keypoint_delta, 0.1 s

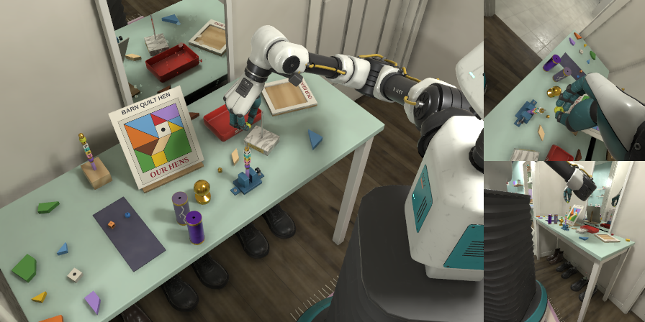R -3 950 880, 4 99 13, -71 12 -70, 5, tips 15 35 124, 24 56 125, 7 55 125, -10 43 56, -22 42 51. Base. Camera 2019, -1 78 62, 100 2 0

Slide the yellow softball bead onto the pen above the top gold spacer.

R500500500495501496503499503t500508498i499496499m499495498r499500500l501500500 B500500500
